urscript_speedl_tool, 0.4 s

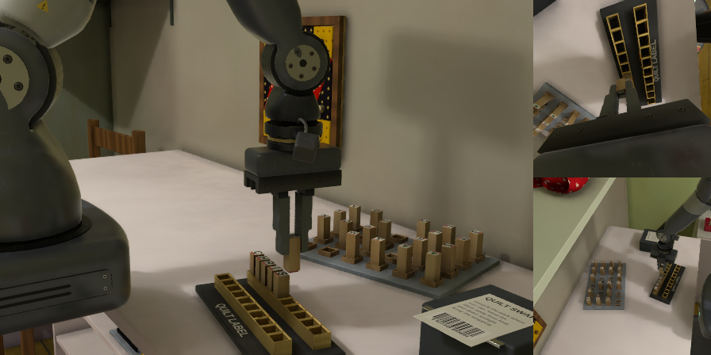R 34 250 763, 0 100 1, -92 1 -40, 15. Base. Camera 351, 0 21 98, 100 -1 0

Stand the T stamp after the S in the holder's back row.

speedl(in_tool([0.025, 0.021, 0.004, 0.00, 0.02, 0.07]), a=5)
rq_move(255)
set_base([0.000, 0.000, 0.000])
